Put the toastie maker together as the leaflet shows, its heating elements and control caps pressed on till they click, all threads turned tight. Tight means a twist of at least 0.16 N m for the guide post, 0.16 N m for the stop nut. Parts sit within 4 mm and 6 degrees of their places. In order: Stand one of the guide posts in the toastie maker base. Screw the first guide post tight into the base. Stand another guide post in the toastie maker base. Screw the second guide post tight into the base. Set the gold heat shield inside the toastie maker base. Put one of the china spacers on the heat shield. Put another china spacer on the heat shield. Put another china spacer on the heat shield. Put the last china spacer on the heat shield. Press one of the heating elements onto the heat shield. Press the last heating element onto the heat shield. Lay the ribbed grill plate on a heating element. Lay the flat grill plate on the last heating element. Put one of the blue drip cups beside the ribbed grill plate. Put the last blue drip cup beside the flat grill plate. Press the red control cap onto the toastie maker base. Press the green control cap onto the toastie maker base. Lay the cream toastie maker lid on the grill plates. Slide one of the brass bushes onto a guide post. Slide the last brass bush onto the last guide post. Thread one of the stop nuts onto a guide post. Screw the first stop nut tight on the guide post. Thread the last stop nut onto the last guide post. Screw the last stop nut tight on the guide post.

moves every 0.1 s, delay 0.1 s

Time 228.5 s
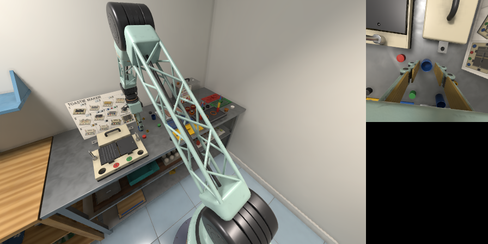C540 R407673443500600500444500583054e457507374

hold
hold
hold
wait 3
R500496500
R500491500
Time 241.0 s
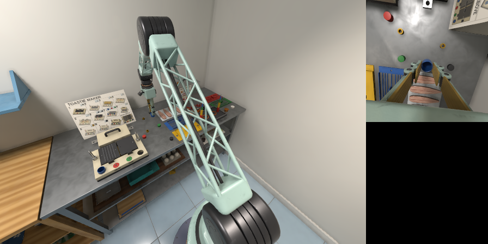C540 R428658475500600501444499583039e473506384

R498476440
R498489436
R499497435
R499500435
R498500435
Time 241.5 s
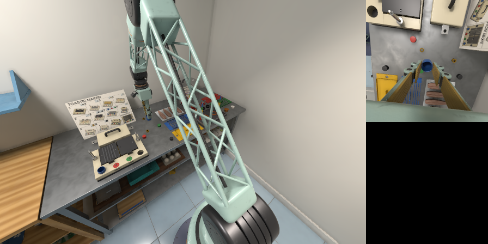C540 R427650443499600502444498583039e474486363

R498500435
R499501435
R499501435
R499501435
R498501435
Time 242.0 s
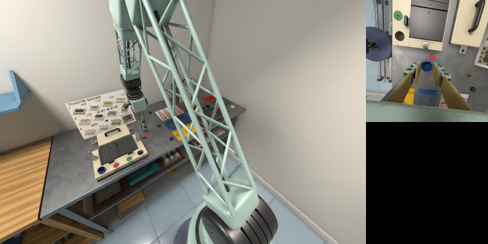C540 R426650413500600502445498583039e473476349

R498503436
R499509440
R499516447
R499521464
R499521479
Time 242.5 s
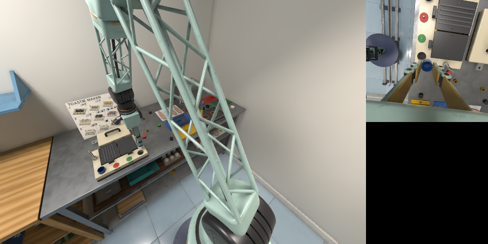C540 R425653381500600502444498583039e469469334

R500516492
R500509498
R500504500
hold
hold
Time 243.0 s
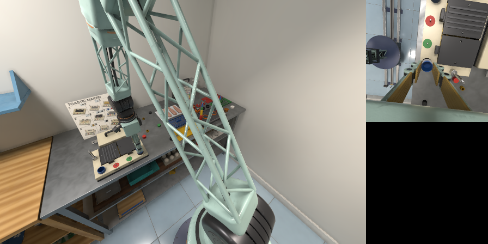C540 R425660376500600500444500583039e465472335

hold
hold
R500502500500499500500
R500503500
R500505500
R500506499
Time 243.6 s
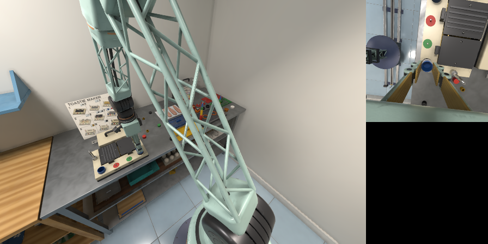C540 R425661376500600500444500583039e465472336

R500507500
R500508500
R500510500
R500513500
R500511500
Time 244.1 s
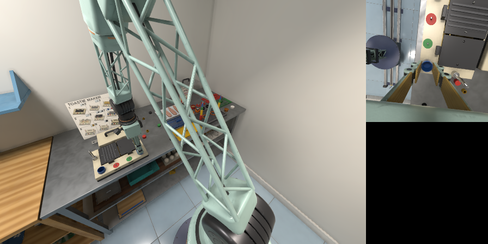C540 R425665376500600500444500583039e463475338

R500507500
hold
R500501500
hold
hold
R500500500500500500509
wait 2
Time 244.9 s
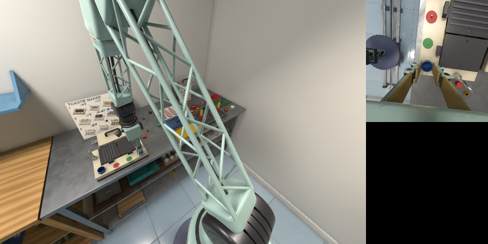C540 R425668376500600500444500583039e461477340

hold
hold
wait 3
R500496500
R500491500
R500478500
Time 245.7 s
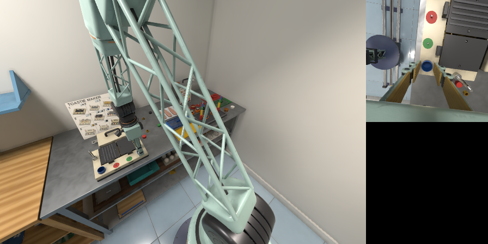C540 R425667375500600500444500583048e461476340

R500467502
R499458508500501500500
R497457518500503500500
R495464534499506499500
R494474550499509499500
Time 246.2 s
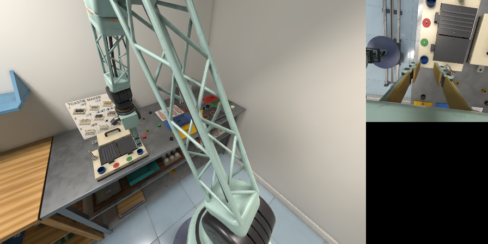C540 R424648381500600501446499584048e471467332

R492488561499511499500
R492497563500511500500
R491506562501510500500
R492513557502510500500
R495521542502508500500
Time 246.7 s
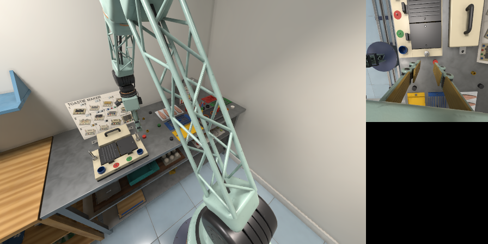C540 R420644411501600498462502593048e472474345

R497529526
R499535513503502501500
R500539504
R501539500
R500537500
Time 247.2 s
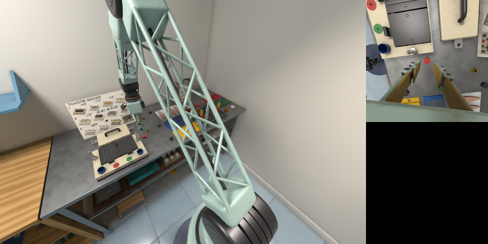C540 R419660421500600499468501595048e466486358

R500531500
R500524500
R501515499
R501507500
R500502500
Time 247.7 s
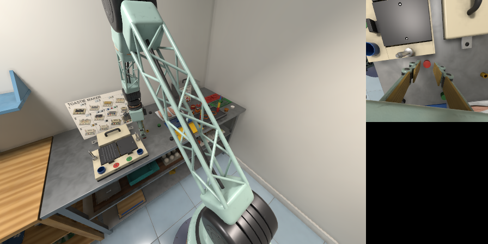C540 R419673421500600500468500595048e461494364

hold
hold
R500500500
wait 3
R500502500500500500496
R500505500
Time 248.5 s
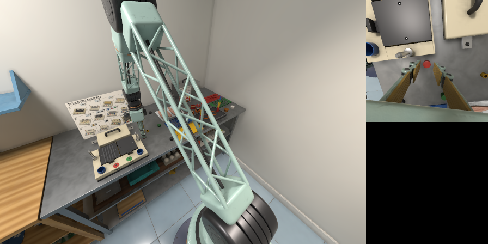C540 R419673421500600500468500595048e461494364

R500510501
R500513501
R500512500
R500507500
R500502500
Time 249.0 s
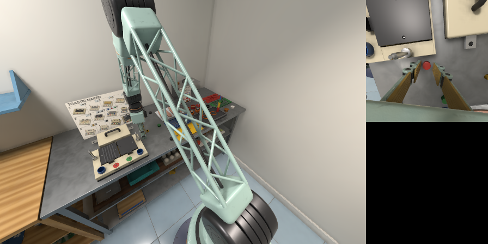C540 R419678421500600500468500595044e460497367

hold
R500500500500499500475
hold
hold
hold
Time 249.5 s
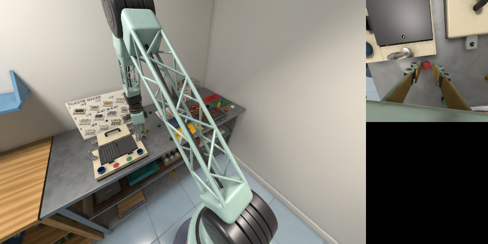C540 R419679421500600500467500594032e459497367

hold
hold
hold
hold
R500497500
R500492500
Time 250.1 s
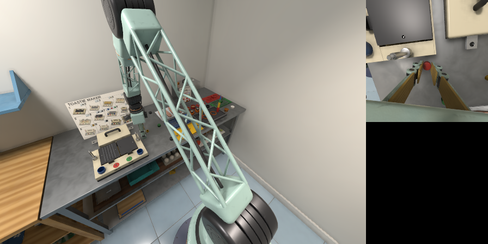C540 R419679421500600500467500594029e459497367

R500480500
R500469500
R500460499
R500456500
R500455498499501499500
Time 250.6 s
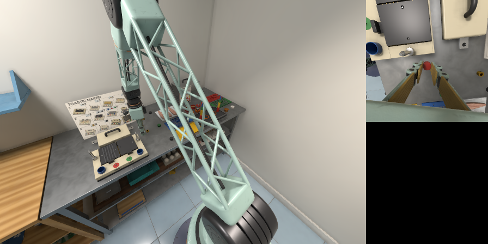C540 R419667421499600501467499594028e463490361

R498455494499502499500
R493459481499504499500
R488464466499507499500
R483476453500510499500
R480487445499511499500
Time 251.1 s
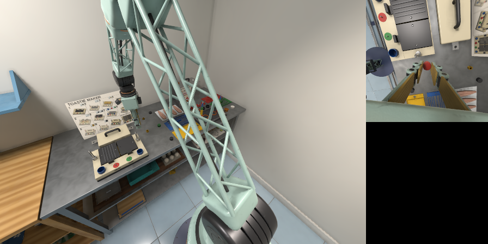C540 R416644413500600501473499596028e469477347

R478496442498512500500
R478499441498512500500
R479501442498512501500
R479503442498512501500
R479506441497513501500
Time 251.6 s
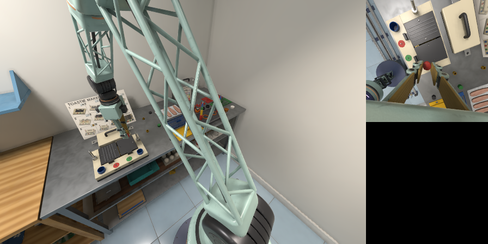C540 R405641384501600502495498600028e465469329

R479512442497512500500
R481521447498511500500
R483529454498510501500
R489534470498506501500
R495534485497503501500
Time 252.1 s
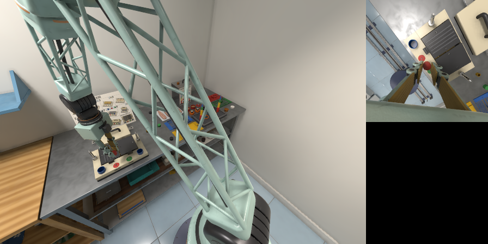C540 R395648356501600502516498599028e454470317

R498529495
R499523499
R500514500500500501500
R500507501
R501502500
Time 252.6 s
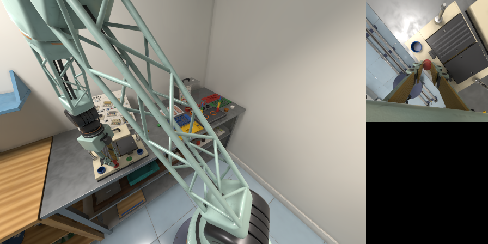C540 R393662352500600499519501598028e446477320

hold
hold
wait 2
R500501500
R500503500
R500506500
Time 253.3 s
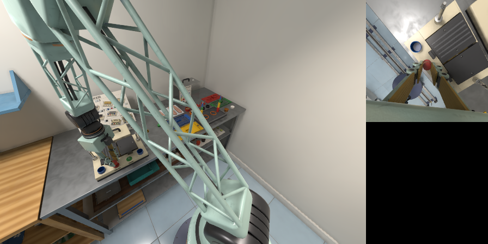C540 R393663352500600500519500598028e446477321

R500507500
R500507500
R500508500
R500510500
R500512500
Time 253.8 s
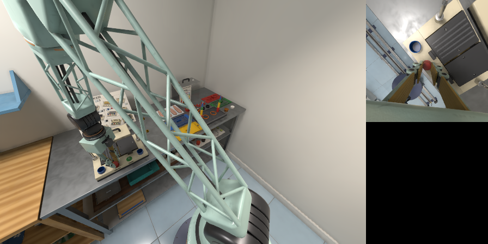C540 R393666352500600500519500598029e443479322

R500510500
R499512500
hold
hold
R499511500
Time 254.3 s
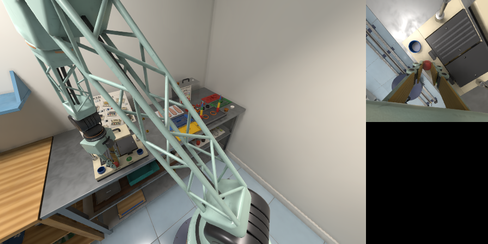C540 R393667352500600500519500598029e442480323

R499509500
R499506500
R499502500
R499500500
R499499500
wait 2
R499499500500500500510
hold
R499500500
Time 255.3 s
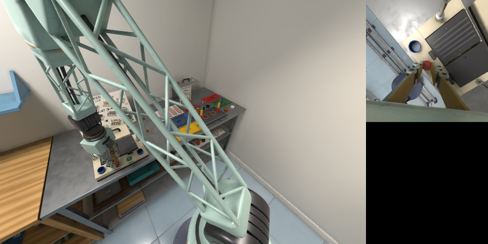C540 R394667352501600500519500598028e443479322

hold
hold
hold
R500496500
R500491500
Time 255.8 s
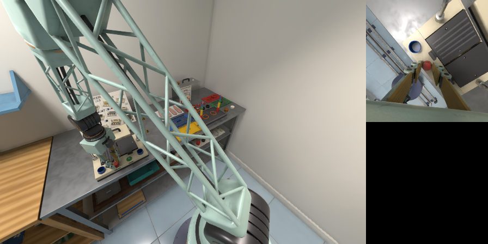C540 R393667352500600500519500598039e443480322

R501479501
R502468503500500500509
R507459512500501500500
R512458525500502500500
R519464540499503499500
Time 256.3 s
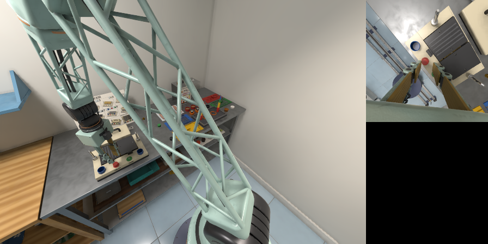C540 R395652355500600501519500598047e451472319

R524473550499504499500
R527486556500504499500
R529495558500504499500
R528500558501504499500
R528501558501505499500
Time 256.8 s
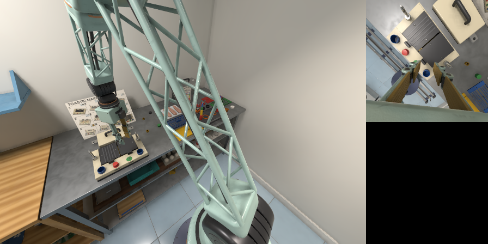C540 R408642382499600498526502597048e466468328

R528501557502505499500
R528502558502504499500
R528502557502504499500
R529504557502504499500
R529509557502504499500
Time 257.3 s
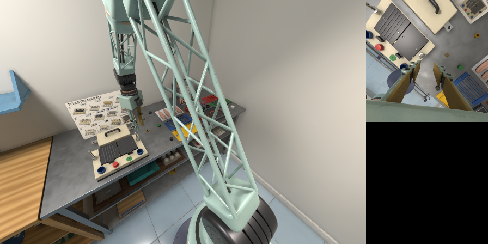C540 R423642412499600498533502594048e473473345

R528516558502505499500
R527524558502505499500
R528531557502504499500
R527537555503504499500
R525539550503504499500
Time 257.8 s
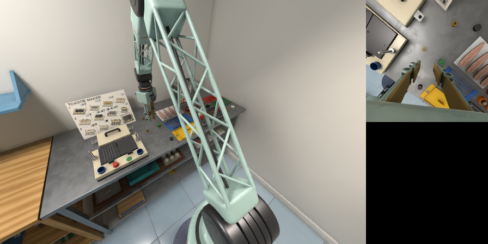C540 R439655444500600497541503591048e479489370

R518538537
R511537523503502500500
R505531510503501500500
R502524503
R500515500
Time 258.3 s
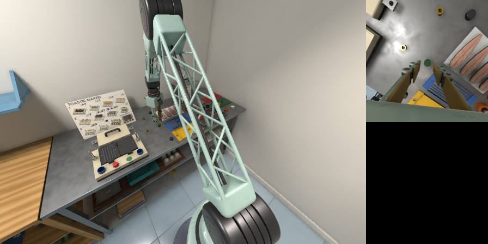C540 R445671455500600498544502590048e479501383

R500507500
R500502500
hold
hold
hold
R499501500
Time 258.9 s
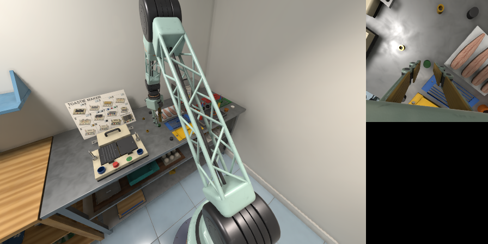C540 R445673455500600500544500590048e479502383

hold
hold
hold
R501502500500500500496
R501505500
R500510500
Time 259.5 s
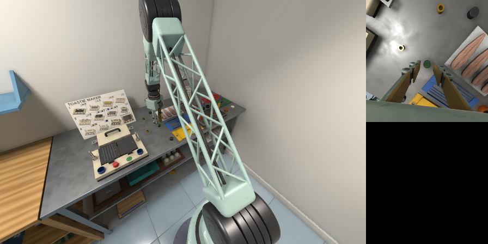C540 R445674455500600500544500590046e479502383

R500513500
R500512500
R500507500
hold
R500501500
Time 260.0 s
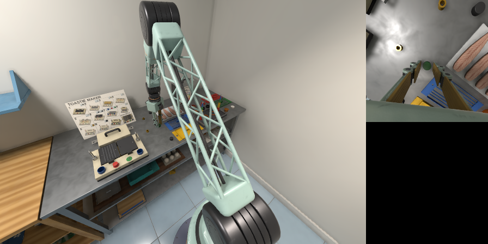C540 R444679455500600500544500590044e478505385

R500500500500500500476
hold
hold
hold
hold
hold
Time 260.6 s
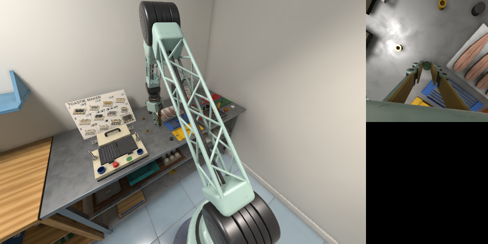C540 R444679455500600500544500590029e478505385

hold
hold
R500497500
R500492500
R499481498
R498470494
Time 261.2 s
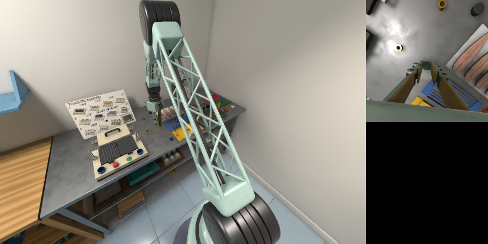C540 R444677455500600500544500590029e478504385

R494461481500501499500
R488459468500503499500
R483464455500504499500
R481475448499504500500
R479487444498504500500
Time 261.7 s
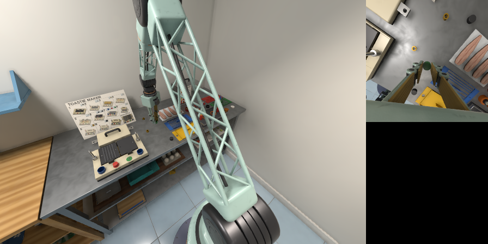C540 R440659443500600502547498588029e478489370

R479495442497504500500
R479500442497504500500
R479501443497505500500
R479501443497505500500
R479501443498504500500
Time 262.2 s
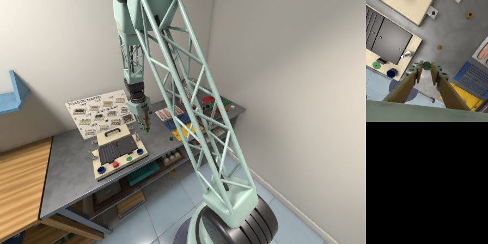C540 R428656410500600502555498583029e470477349

R479500442498504500500
R479500442498505501500
R479500443497505501500
R479502444497504501500
R480504448498504500500
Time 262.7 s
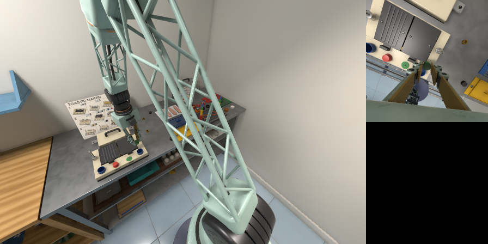C540 R418655383500600502561498579029e464473336

R483507455498503500500
R489513469
R494517483497501501500
R498514494
R499508499
